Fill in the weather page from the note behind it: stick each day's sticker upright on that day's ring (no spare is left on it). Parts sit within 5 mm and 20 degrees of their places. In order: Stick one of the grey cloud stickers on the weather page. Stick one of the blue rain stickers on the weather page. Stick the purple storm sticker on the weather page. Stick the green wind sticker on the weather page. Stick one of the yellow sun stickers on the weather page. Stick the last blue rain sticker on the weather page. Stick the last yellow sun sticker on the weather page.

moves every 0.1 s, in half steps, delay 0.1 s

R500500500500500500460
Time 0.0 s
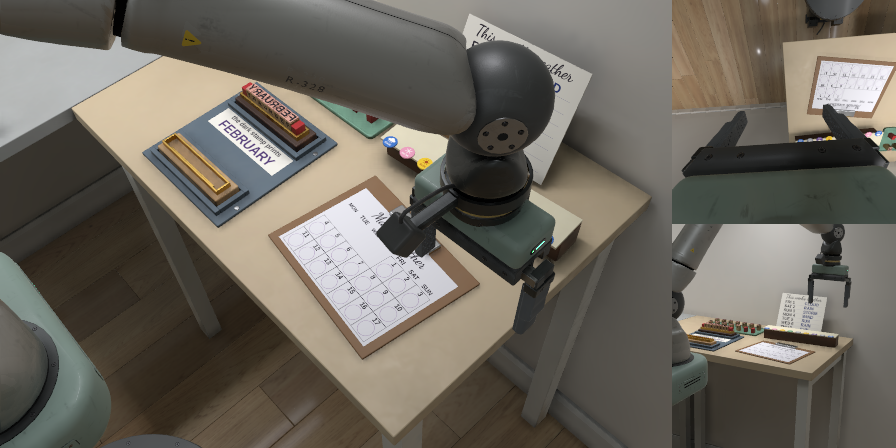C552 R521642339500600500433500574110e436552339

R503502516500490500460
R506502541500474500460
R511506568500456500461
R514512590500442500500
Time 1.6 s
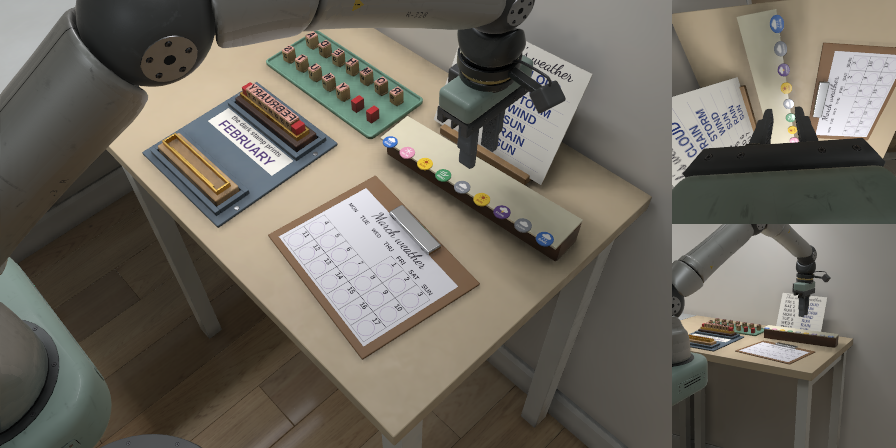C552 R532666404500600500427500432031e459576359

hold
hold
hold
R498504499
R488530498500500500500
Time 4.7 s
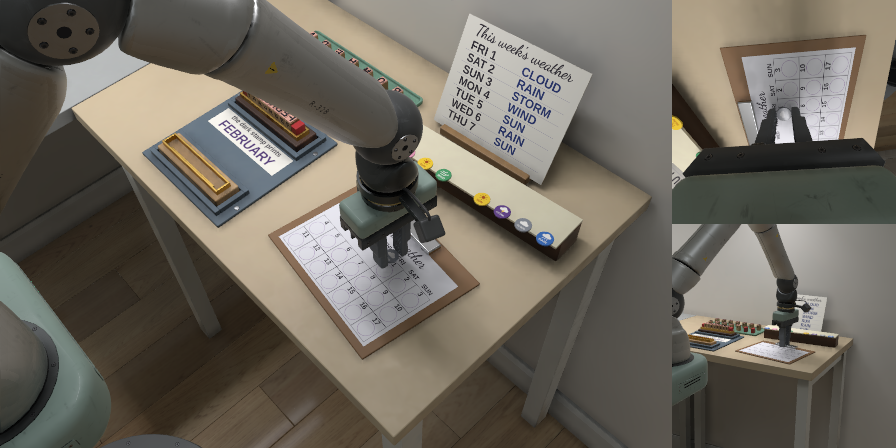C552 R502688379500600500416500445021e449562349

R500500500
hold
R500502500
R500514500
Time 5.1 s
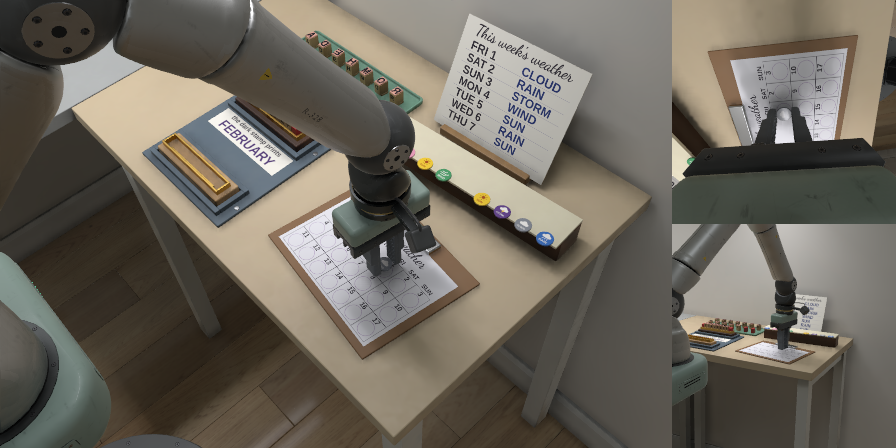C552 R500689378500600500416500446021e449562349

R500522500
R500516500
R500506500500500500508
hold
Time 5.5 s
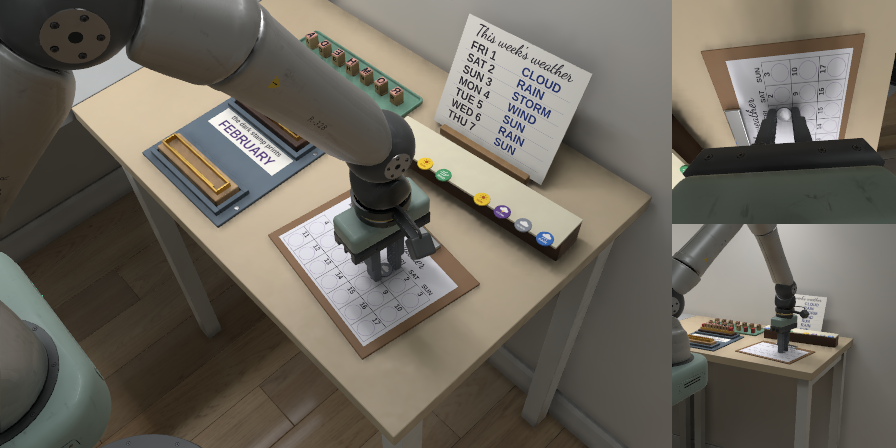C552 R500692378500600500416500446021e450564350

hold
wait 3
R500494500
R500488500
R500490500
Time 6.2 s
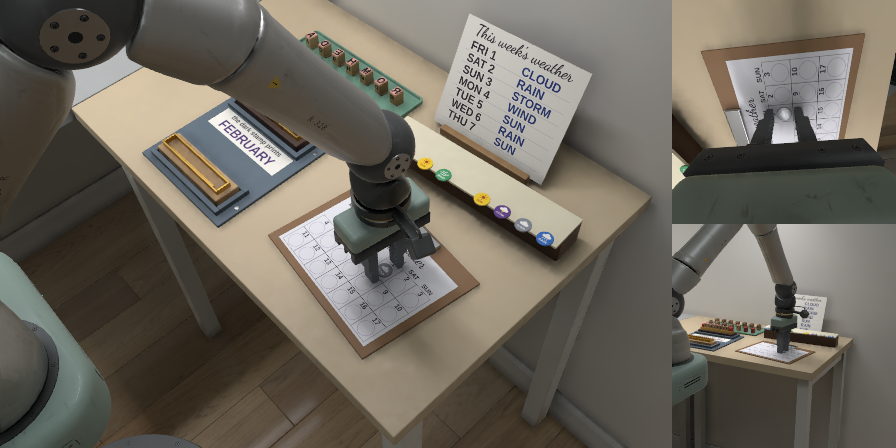C552 R500692378500600500416500446029e450563350

R500496500500500500471
R500500500
R500504500
R500508500
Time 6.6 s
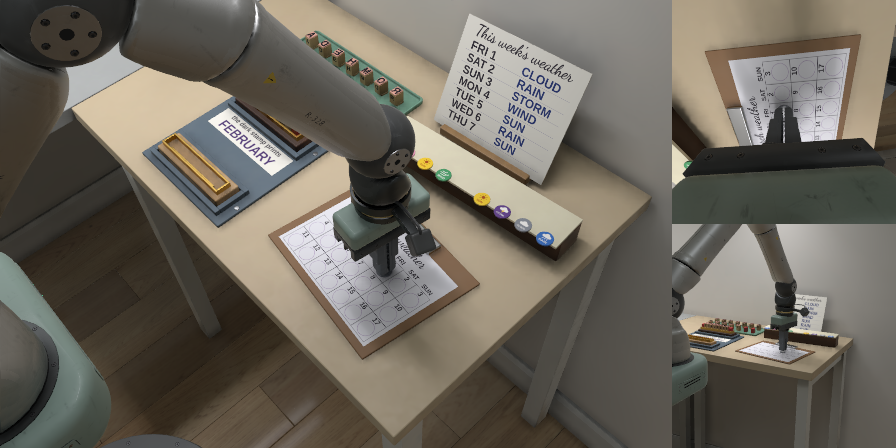C552 R500690378500600500416500446000e449563349

R500510500
R500512500
R500512500
R500512500
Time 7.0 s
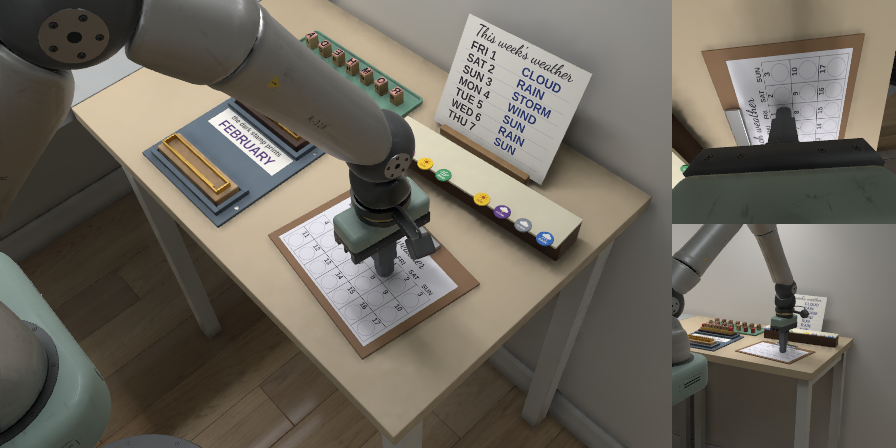C552 R500692378500600500416500446000e450563350

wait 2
R500492500
R504472499500500500531
R532454501500496500500
R563450504500492500500
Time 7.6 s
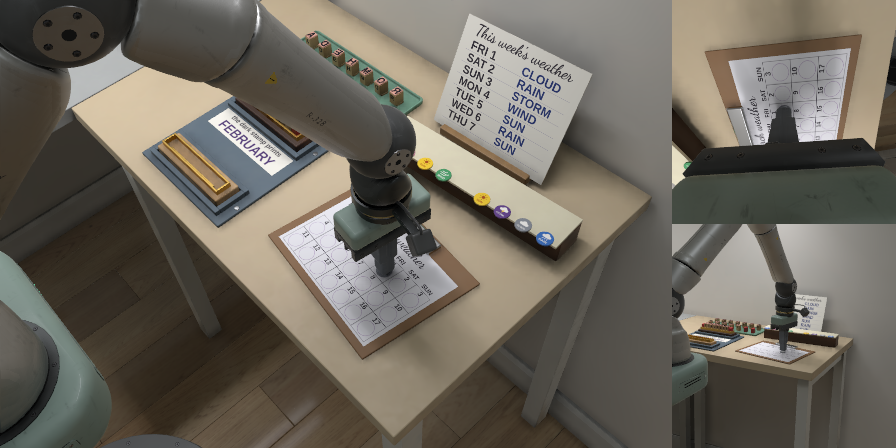C552 R501689378500600500416500446003e449562349

R586456504500490500500
R596462505500488500500
R602474506500488500500
R606484507500488500500
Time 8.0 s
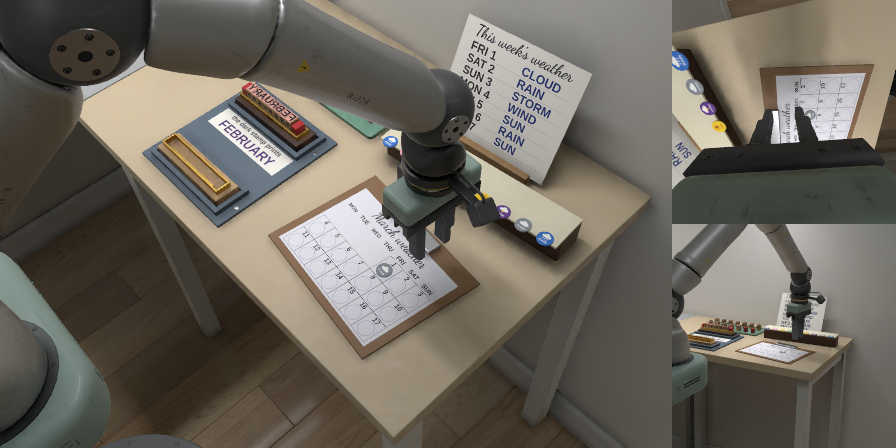C552 R518679379500600500420500440031e454566347

R607494505501488498500
R605500504501488498500
R594506505501490498500
R577510505501492498500
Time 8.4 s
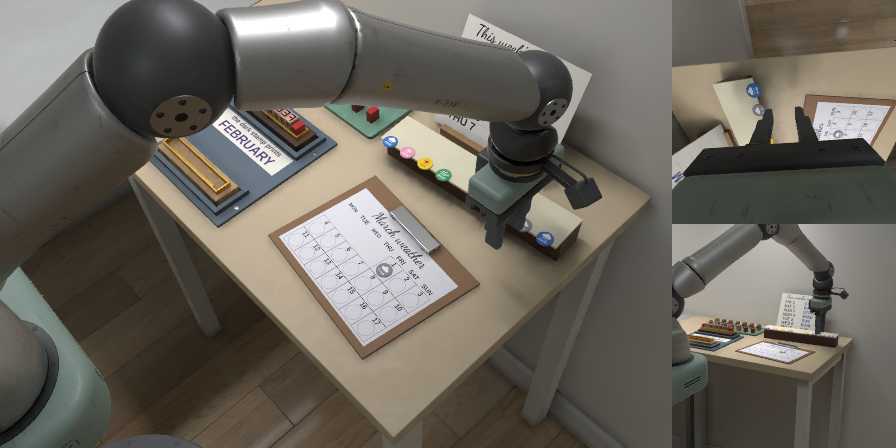C552 R541677380499600500426500433031e466581348

R544506503
hold
hold
hold
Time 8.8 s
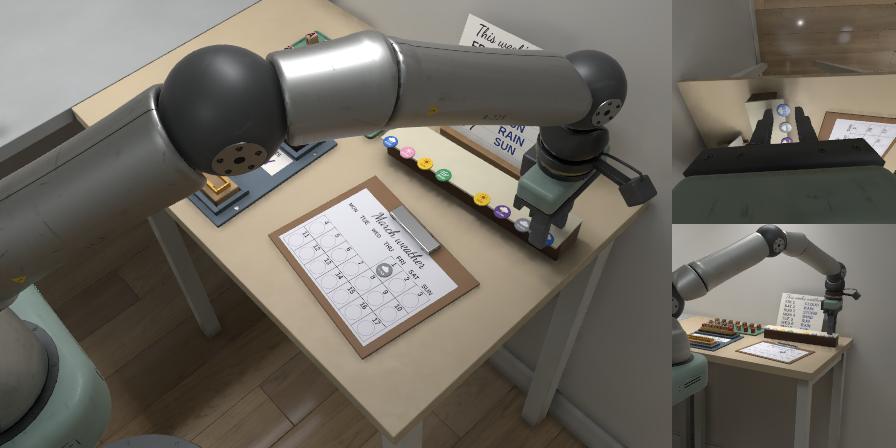C552 R552678380500600500429500430031e471591349

R502514501
R501526503
R501520503
hold
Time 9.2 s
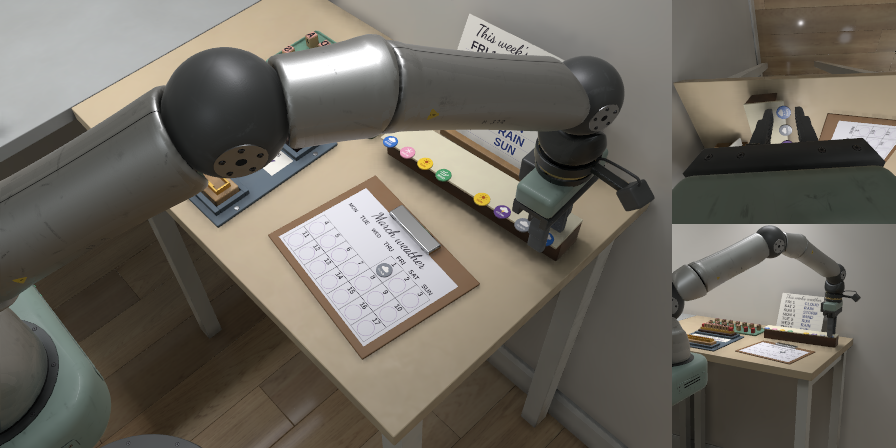C552 R552681380500600500429500430031e472593349

R500502500
R500502500500500500488
hold
hold
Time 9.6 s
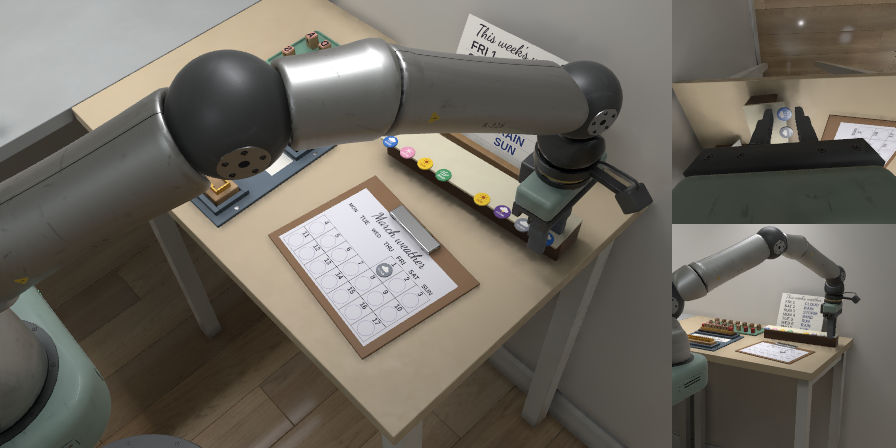C552 R552682380500600500429500430021e472593350

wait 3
R500490500
R494480500
R466482494500504500500
R433492486500508500500
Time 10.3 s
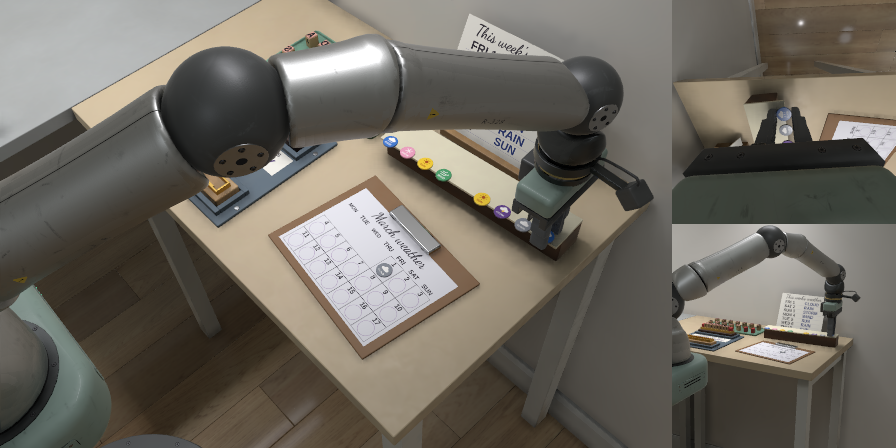C552 R551680380500600500429500430021e471591349

R413500481500510500500
R404508482499512502500
R404514482499512502500
R404518482500512500500
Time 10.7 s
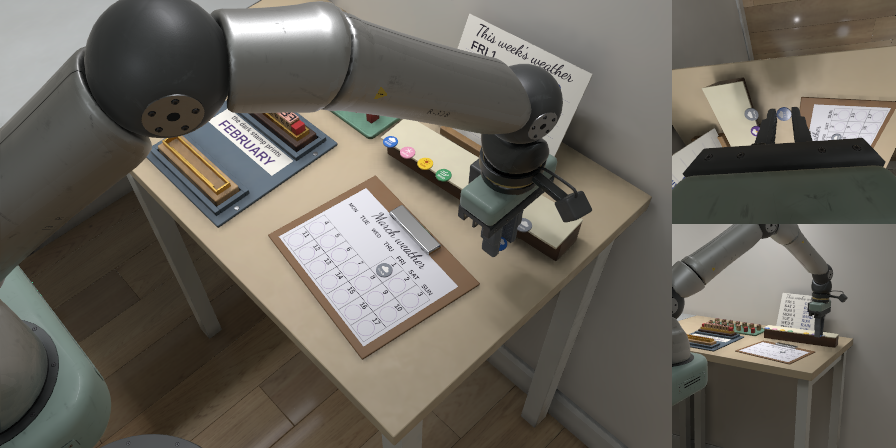C552 R534680377500600500424500436021e462575346

R404524482500512500500
R408528483499510502500
R420530486499510502500
R436528487499508502500
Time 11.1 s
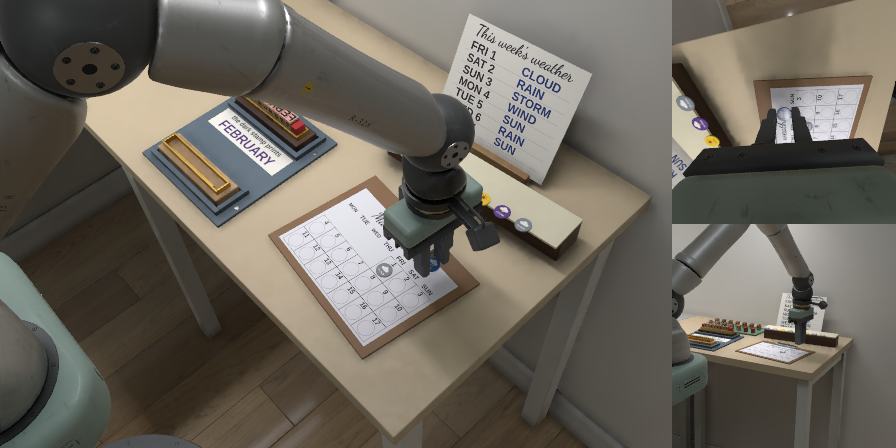C552 R513685374500600500418500442021e453565345

R464518493
R488506498500502500500
hold
R500500500
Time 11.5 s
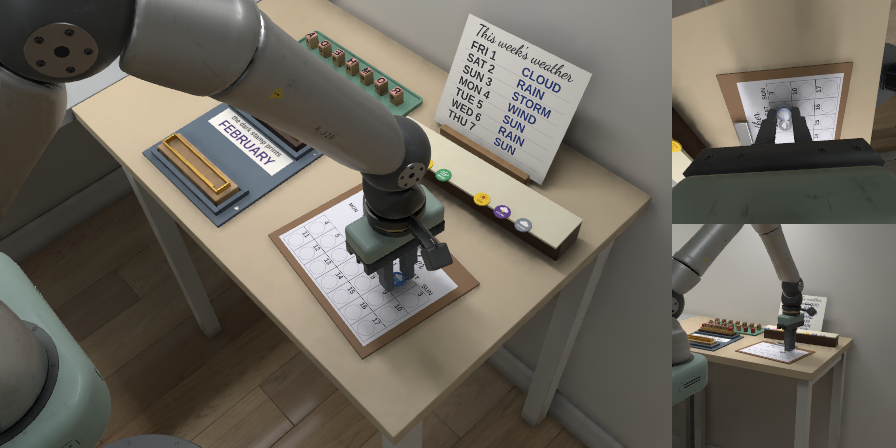C552 R504689372500600500416500446021e450562345

R502502501
R502514501
R500522500
R500516500
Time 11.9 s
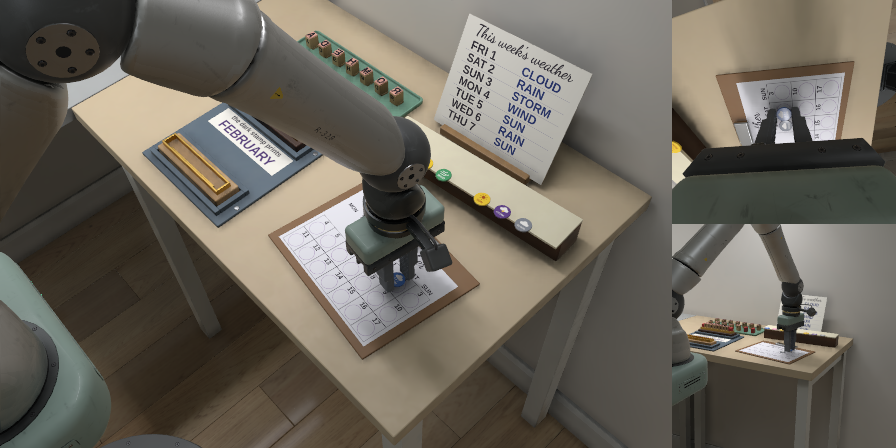C552 R504690372500600500416500446021e451563346

R500506500500500500508
hold
hold
hold
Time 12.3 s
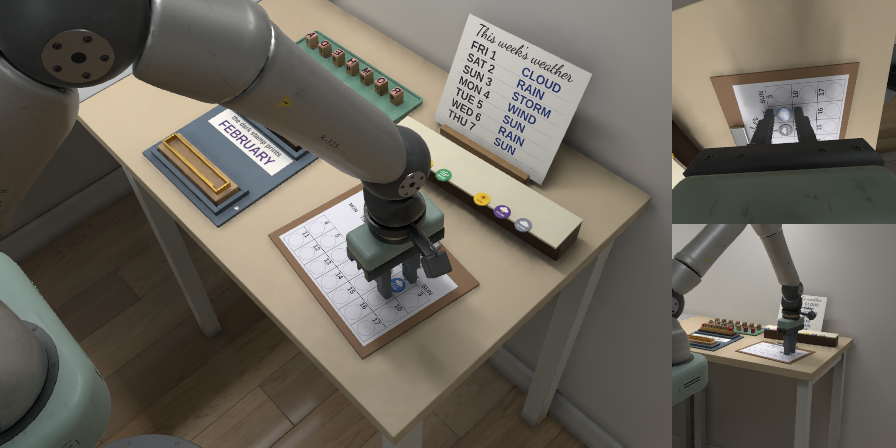C552 R504692372500600500416500446029e452564346

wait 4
R500494500
R500488500
R500488500
R500494500500500500471
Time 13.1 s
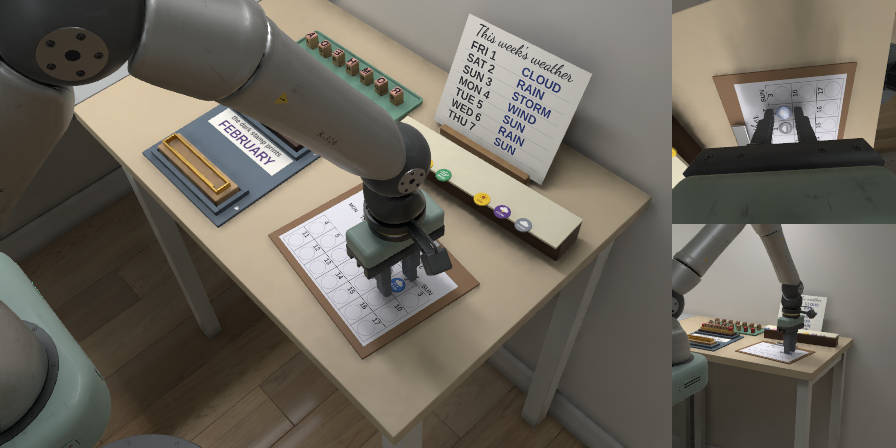C552 R504691372500600500416500446029e451564346

R500500500
R500504500
R500508500
R500510500
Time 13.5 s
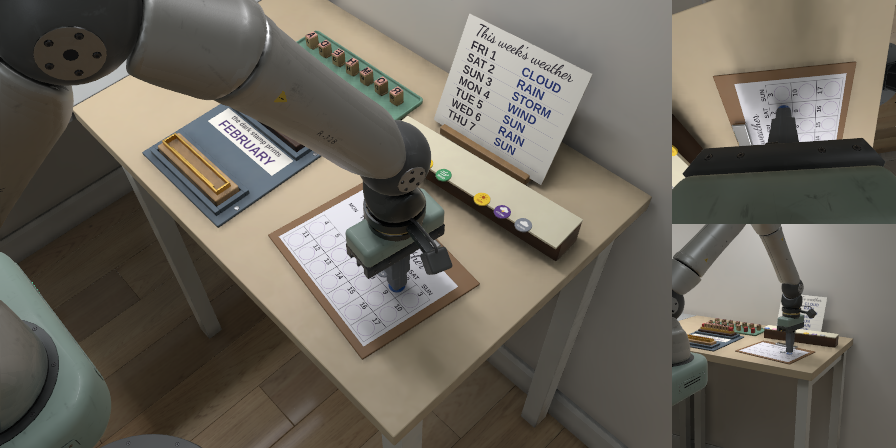C552 R504691372500600500416500446000e451564346

R500512500
R500512500
R500512500
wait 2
R500494500e493496506
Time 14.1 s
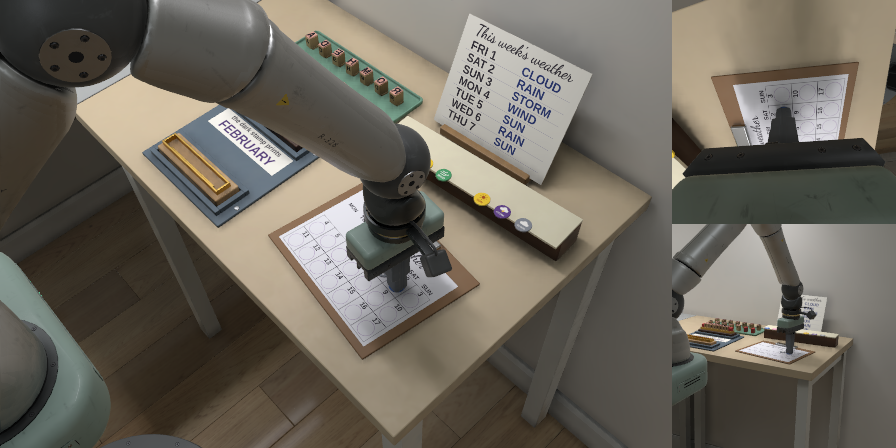C552 R504692372500600500416500446000e452564346

R503474503500500500531
R520454514500496500500
R541450521500492500500
R557456531500488500500
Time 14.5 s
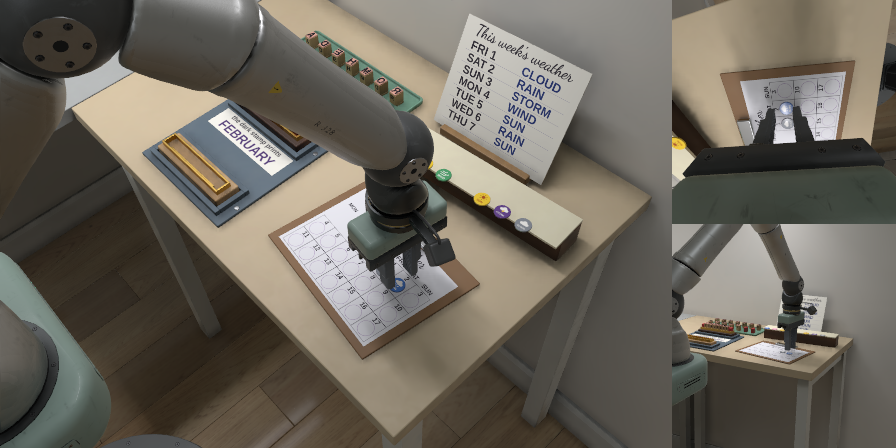C552 R506686373500600500416500445031e450562346

R565462539500488500500
R572474541500488500500
R576484543500488500500
R575492545500488500500
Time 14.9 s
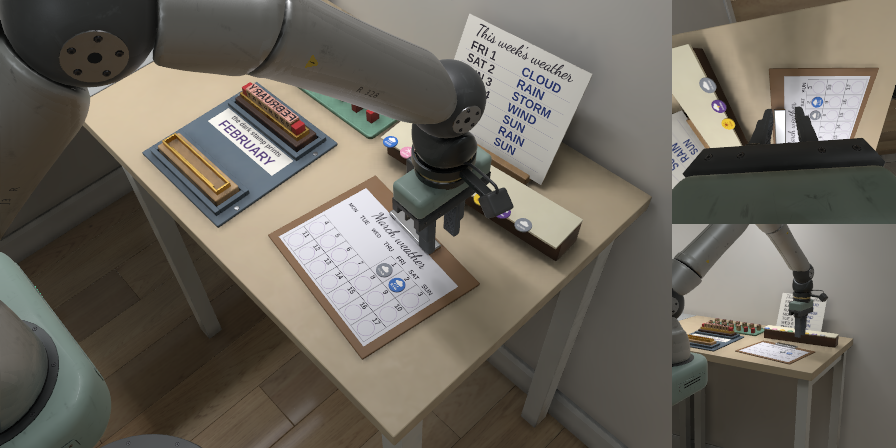C552 R520678381500600500422500438031e454567348

R575500545500488500500
R567506539501490498500
R553510530501492498500
R531506515
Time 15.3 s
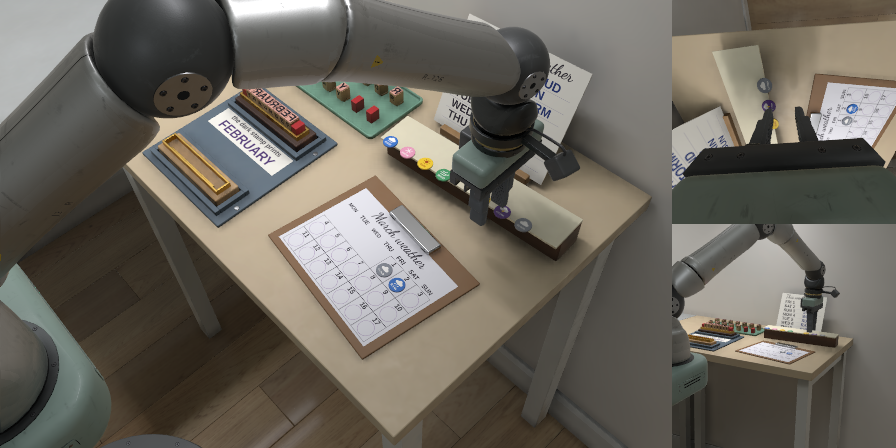C552 R536678390499600500427499431031e464580353

hold
R500500500
hold
R500502500
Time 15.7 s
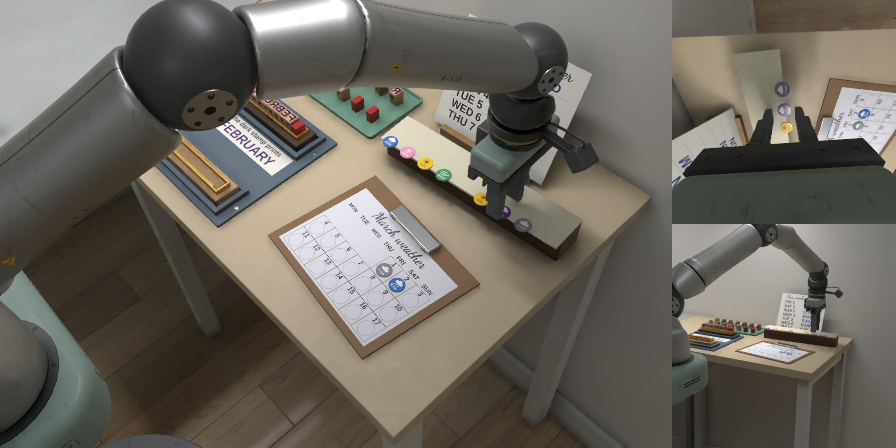C552 R540679392500600500429500430031e466584355

R500512500
R500524500
R500518500
R500506500
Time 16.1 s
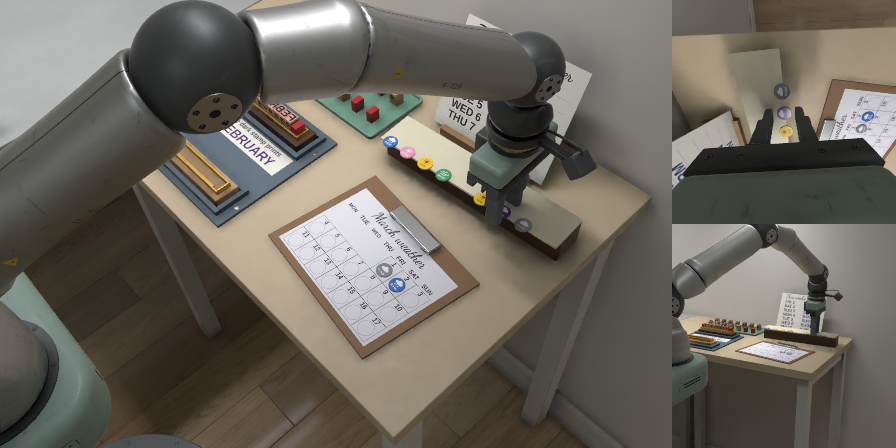C552 R540682392500600500429500430031e467585355

hold
R500500500500500500488
hold
hold
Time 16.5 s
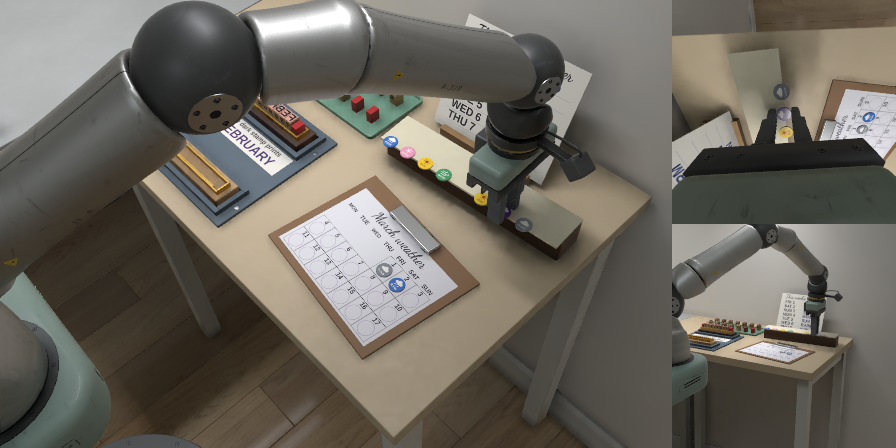C552 R540682392500600500429500430021e467585355

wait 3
R500490500
R495482496
R469482474500506500500
R441494451500510500500
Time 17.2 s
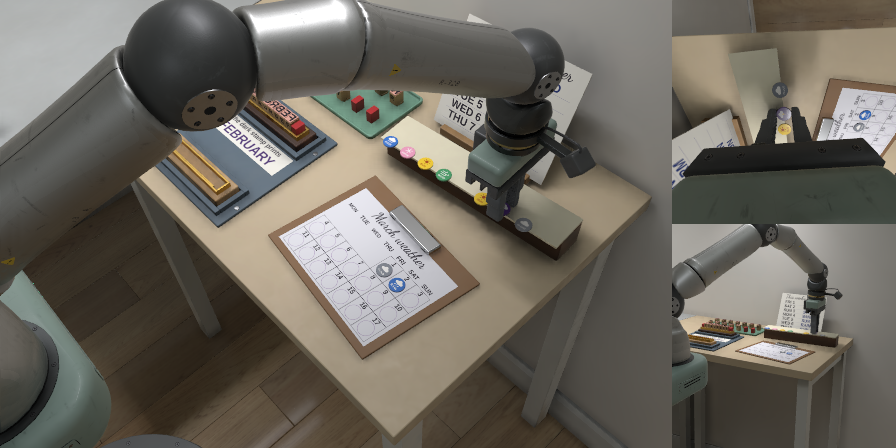C552 R539680391500600500428500430021e466584354

R425504436500514500500
R420516432500516500500
R418526432500516500500
R420530432499514502500
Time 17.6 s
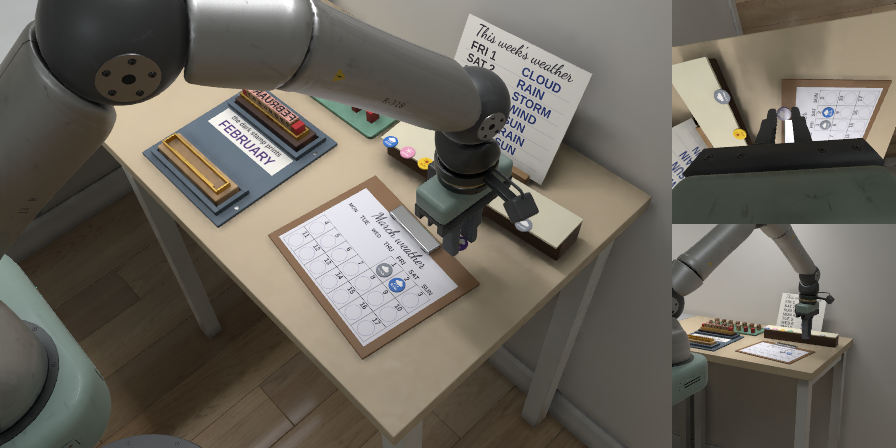C552 R522682378501600500421501439021e457570348

R431534443499512502500
R446534455500510500500
R471522474500506500500
hold
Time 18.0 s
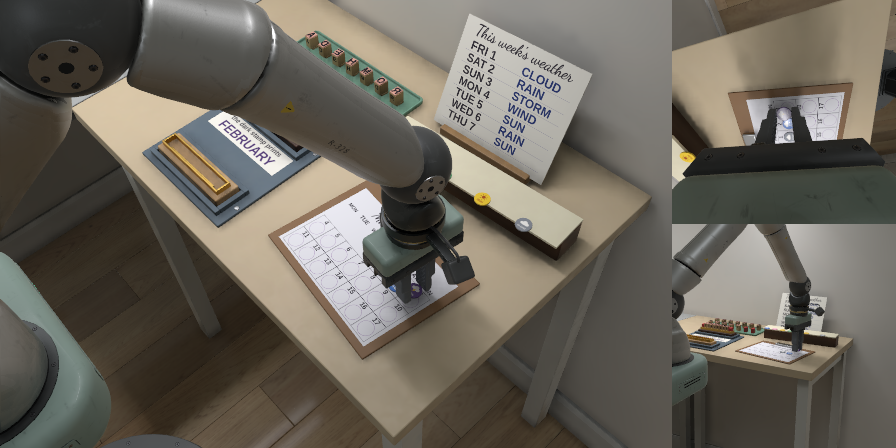C552 R508689366501600500416501446021e452564343

R499500502
R499500502
R500502500
R500512500
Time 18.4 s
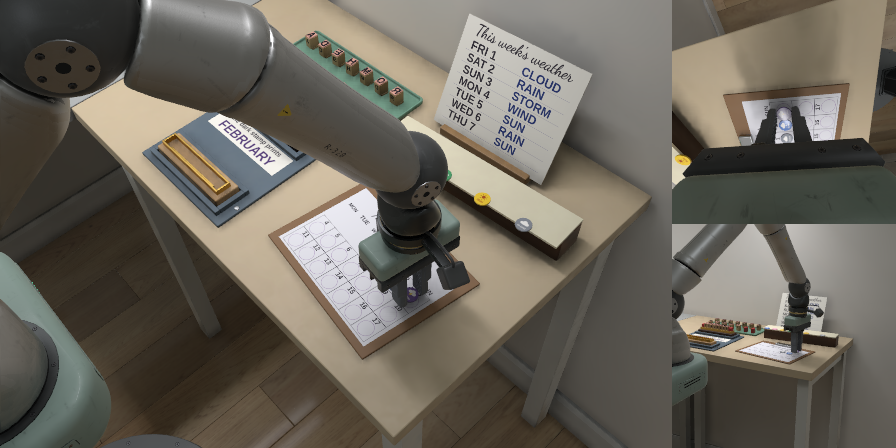C552 R508689366500600500416500446021e452563342

R499522502
R499518502
R500506500500500500508
hold
